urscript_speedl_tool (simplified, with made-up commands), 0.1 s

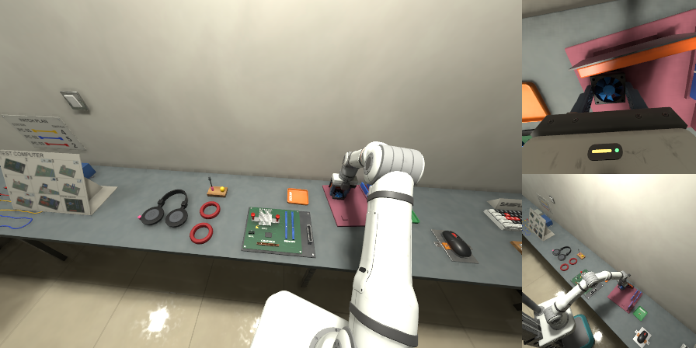R 407 701 602, 0 100 0, 99 0 -15, 58. Head 24 43. Camera 735, 0 68 73, 100 0 0

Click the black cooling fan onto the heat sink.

speedl(in_tool([-0.072, -0.119, -0.132, 0.00, 0.00, 0.00]), a=5)
rq_move(144)
set_head([0.00, 0.00])
